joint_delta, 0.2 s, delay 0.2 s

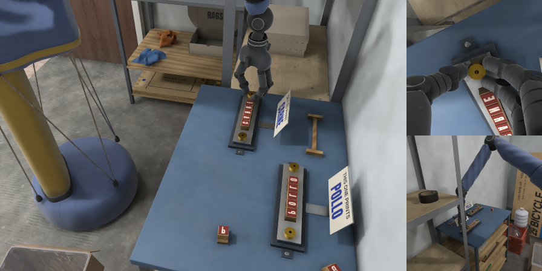R joints -39 133 -2 111 -35 15 -157, 623 -591 51, -1 0 -100, 36 -93 0, 19, tips 0 -20 177, 15 21 178, -15 21 178. Torso joints 682. Base. Camera 35 -1345 761, 33 63 -70, 88 -47 -1

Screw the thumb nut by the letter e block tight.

R497449552496433482856481t500526487i500478491m500481492 B500500500
